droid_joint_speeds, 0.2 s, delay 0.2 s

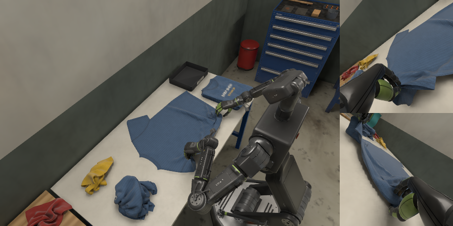R joints 39 76 -79 112 64 -1 -2, 415 -245 26, 27 25 -93, 69 62 37, 37, tips 15 21 124, 21 73 126, 4 73 125, -13 74 121, -28 76 109. L joints 34 57 -49 143 29 -97 74, 368 215 124, 0 0 -100, -98 -18 0, 0, tips 15 -42 123, 21 -55 125, 4 -54 125, -12 -51 122, -28 -53 110. Torso joints 438. Base. Camera -40 863 1294, 45 -52 -73, -80 -60 -6

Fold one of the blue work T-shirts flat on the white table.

[-0.08, -0.01, 0.07, 0.00, -0.02, 0.01, 0.00, 0.61, 0.000, 0.000, 0.000, 0.000, 0.000, 0.000, 0.000, 0.000, 0.000, 0.000, 0.000, 0.000, 0.000, 0.000, 0.000, 0.00, 0.00, 0.00, 0.00, 0.00, 0.00, 0.00, 1.00, 0.000, 0.000, 0.000, 0.000, 0.000, 0.000, 0.000, 0.000, 0.000, 0.000, 0.000, 0.000, 0.000, 0.000, 0.000, 0.000, 0.000, 0.000, 0.00]
